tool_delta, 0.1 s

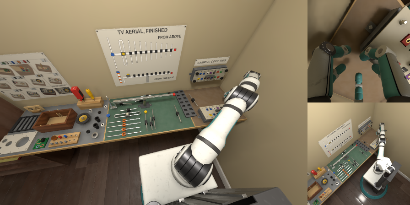R 671 688 597, 0 100 1, -99 0 11, 64, tips 0 -39 147, 19 -10 140, 24 32 146, -24 33 147, -38 -12 147. Base. Camera 758, 0 77 64, 100 0 0

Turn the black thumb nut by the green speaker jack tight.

R513506502500500500496t500503500i510500507m498498500r502497500l503500500
